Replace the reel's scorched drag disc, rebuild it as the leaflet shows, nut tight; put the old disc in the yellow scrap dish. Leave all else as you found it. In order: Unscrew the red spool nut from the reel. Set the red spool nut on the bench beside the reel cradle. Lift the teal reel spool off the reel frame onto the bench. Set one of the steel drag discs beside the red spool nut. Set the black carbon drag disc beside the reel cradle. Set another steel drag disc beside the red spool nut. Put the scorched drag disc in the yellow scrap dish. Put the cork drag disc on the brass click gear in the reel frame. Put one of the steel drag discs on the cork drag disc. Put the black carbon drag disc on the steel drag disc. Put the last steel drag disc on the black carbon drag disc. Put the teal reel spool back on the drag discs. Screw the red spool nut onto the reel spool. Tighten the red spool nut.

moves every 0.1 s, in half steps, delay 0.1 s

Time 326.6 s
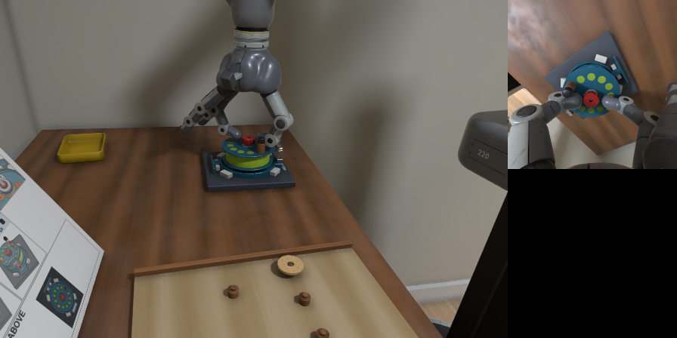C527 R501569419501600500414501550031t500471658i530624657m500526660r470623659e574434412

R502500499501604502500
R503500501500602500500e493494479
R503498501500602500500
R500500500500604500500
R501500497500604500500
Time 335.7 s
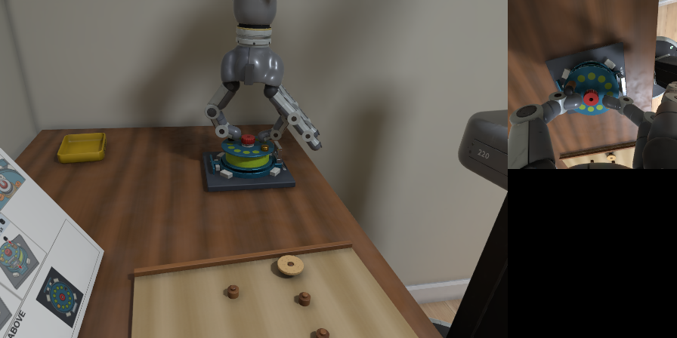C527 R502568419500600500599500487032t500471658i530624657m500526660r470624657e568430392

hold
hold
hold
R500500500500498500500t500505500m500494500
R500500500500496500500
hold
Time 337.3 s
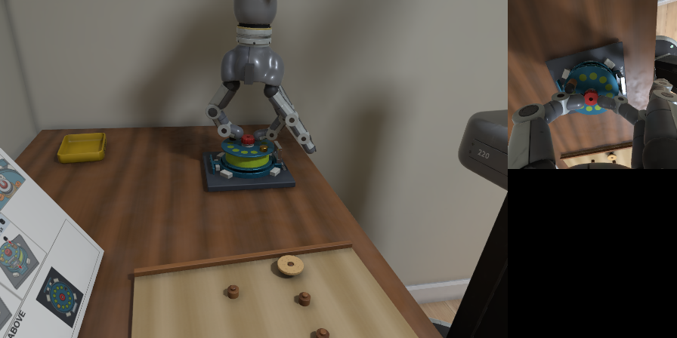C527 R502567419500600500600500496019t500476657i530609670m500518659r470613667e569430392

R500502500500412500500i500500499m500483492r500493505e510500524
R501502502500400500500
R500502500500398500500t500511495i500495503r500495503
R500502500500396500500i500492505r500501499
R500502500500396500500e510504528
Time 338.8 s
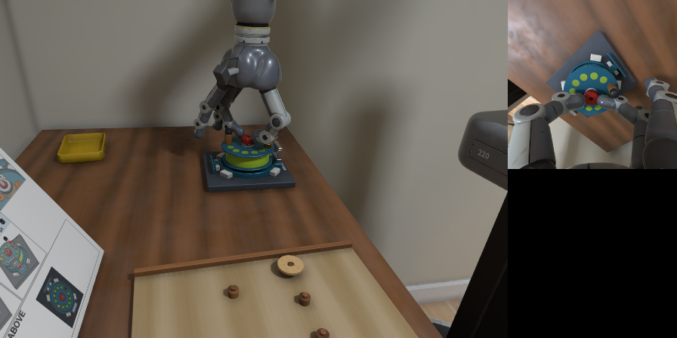C527 R501567419500600500411500545018t500476658i530597675m500518660r470595676e575433410

R502504499500398500500
R502504499500398500500e509512531
R502504499500396500500
R502504499500396500500
R502504499502398499500e510516533
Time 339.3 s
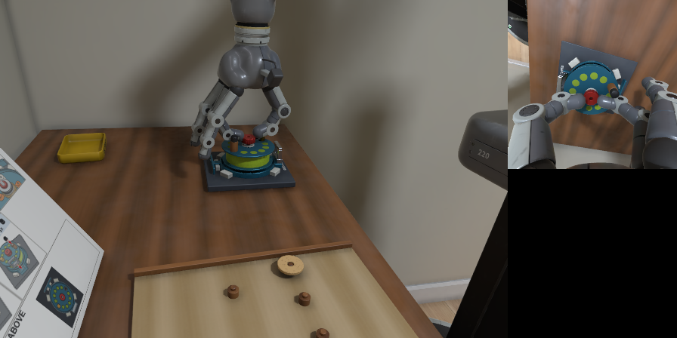C527 R501567419500600500413500451018t500476658i530594676m500518660r470595676e578435418

R502504499502398499500
R502504499499398498500
R502504499499398498500
R503504501500398500500
R503502501500404500500e510518533
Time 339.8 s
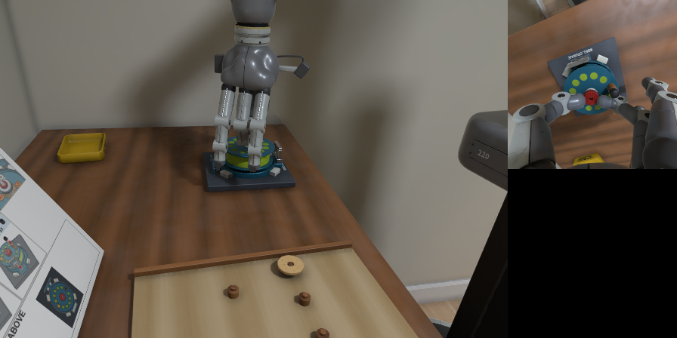C527 R501567418500600500501500400018t500476658i530594676m500518660r470595676e581440427

R502496499500440500500
R500490500500480500500
R500490500
hold
hold
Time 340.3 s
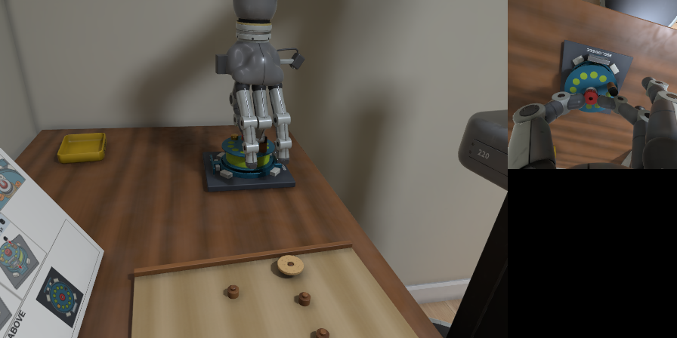C527 R502565418500600500537500407018t500476658i530594676m500518660r470595676e583440430

hold
hold
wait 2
R500476500t500510495m500485493
R498452496500498500500t500509495m500486493
R491450478499488498500m500487493
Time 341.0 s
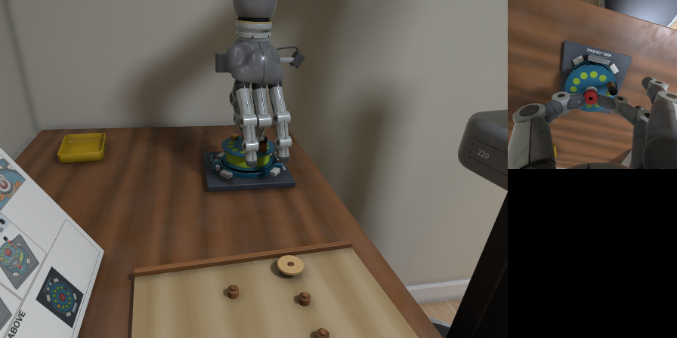C527 R501563418500600500537500407018t500476658i530594676m500518660r470594676e583440429

R479466457497474497500m500488494
R466496436494464496500t500508496
R461522423494456496500
R458536418494454496500
R457536420494456496500m500489494
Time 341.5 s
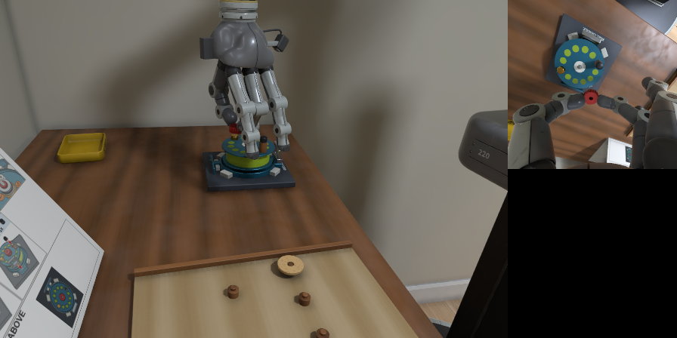C527 R495558405503600497560496420018t500476658i530594676m500518660r470594676e577441428

R464540431497460497500
R472546445497468497500e440544502
R485548465497482499500e457540506
R494550487500494500500e473530507
R499550498501498502500
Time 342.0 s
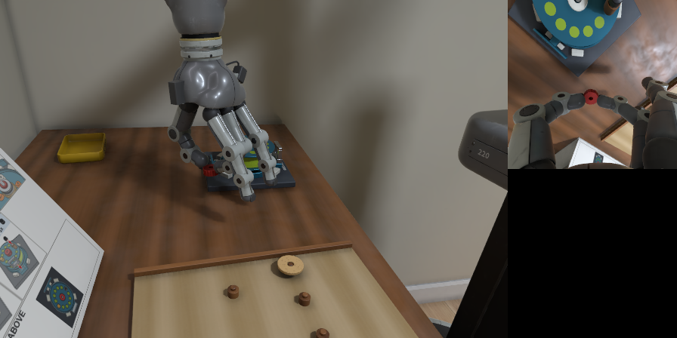C527 R487570388508600495582491443018t500476658i530594676m500518660r470594676e560453428

R500550500
R500542500
R501532502
R500518500
hold
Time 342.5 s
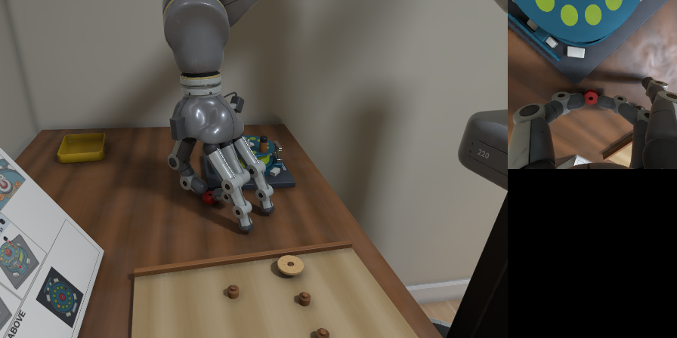C527 R487582388507600495583491444018t500476658i530594676m500518660r470594676e555459429

R500500500
hold
hold
Rt500504498m500494497
R500500500500498500500t500500499m500499500
Rt500498500m500502500
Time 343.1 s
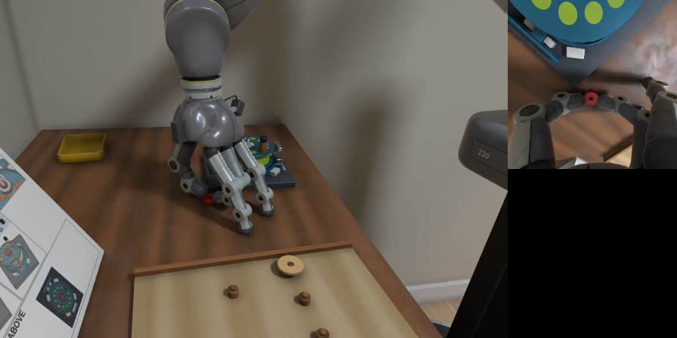C527 R487583388507600495583491444018t500476658i530594676m500518660r470594676e555459429

R500498500500502500500t500497500m500503500
R500480500t500495500m500505500
R501458502t500492500i500509496m500509500r500509496
R506436508500502500500t500487504i500519490m500516503r500519490
R511422521501506502500t500485511m500522515r500520489
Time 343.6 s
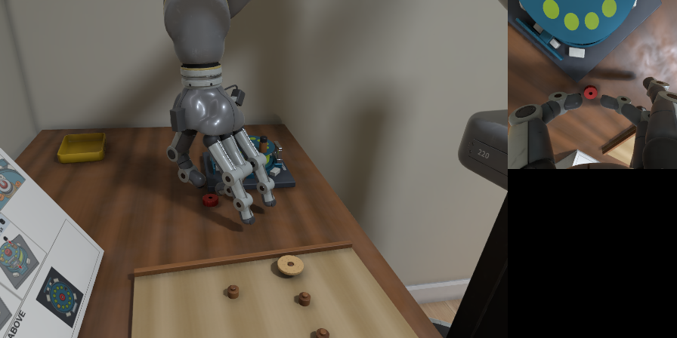C527 R487577388507600495582491444031t500470658i530599674m500525661r470599674e557457429

R524432546503514503500t500476517i500516489m500524516r500516489e561456506
R536448569503522503500t500475514i500513490m500526512r500511491e571460513
R539460581504526505500t500470508i500511492m500525505r500505496
R541462580504526505500t500480503r500506495
R541462576503524503500i500503498m500510500
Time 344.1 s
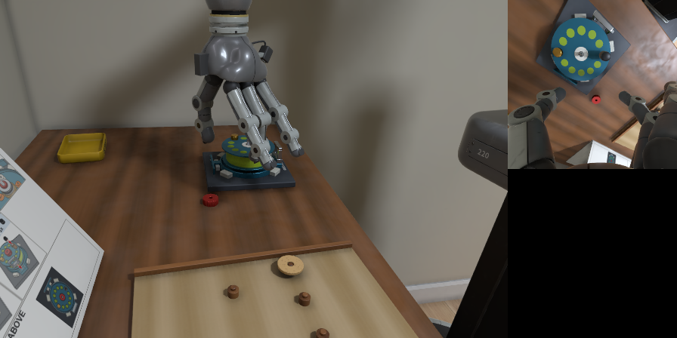C527 R495561405502600498571497430106t500434677i530623658m500563678r470618663e574445430

R538468573503522503500i500501499r500505496
R527488552503516501500r500505496
R514506527503508501500r500505496
R504510509502504499500i500502498
hold
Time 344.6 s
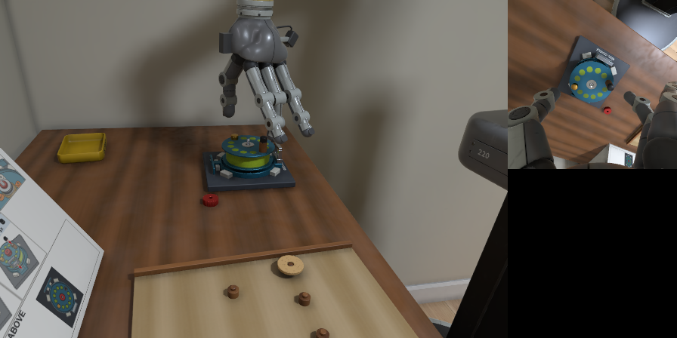C527 R502557419499600500560500420117t500429676i530622659m500569678r470623658e587438429

R500500500
hold
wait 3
R500522500
R501544502
R501558502
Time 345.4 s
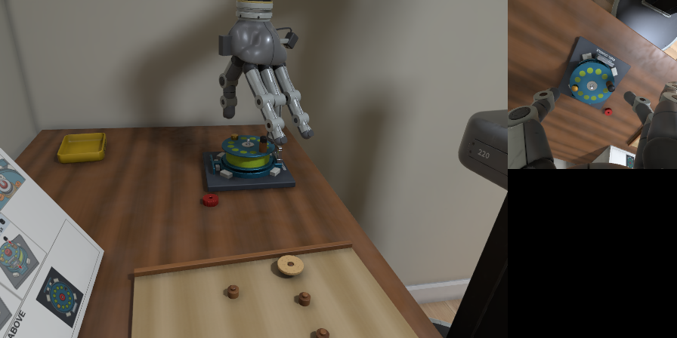C527 R502559419500600500560500420117t500429676i530622659m500569678r470625657e586439430

R500560500e477528523
R500548500e480526519
R500532500
R499516498
hold
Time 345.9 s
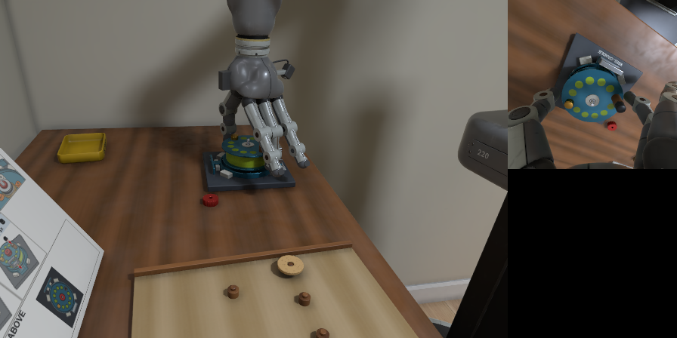C527 R502573419500600500560500420117t500429676i530622659m500569678r470625657e580446435

hold
hold
Rt500505500i500502498m500495500
hold
Rm500495500
Rm500495500
